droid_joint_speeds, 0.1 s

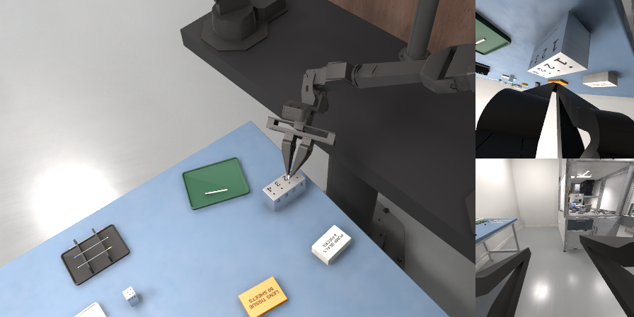R joints -107 -16 142 82 95 38, 196 -707 212, 99 -15 -6, -13 -96 25, 66. L joints 70 30 85 124 -80 -67, 370 97 79, 73 36 -58, -42 91 2, 5. Camera 807 566 952, -34 -52 -78, -76 65 -10

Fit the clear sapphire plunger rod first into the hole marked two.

[0.00, 0.00, 0.00, 0.00, 0.00, 0.00, 0.00, 0.00, 0.06, 0.05, -0.02, 0.07, 0.09, 1.00]
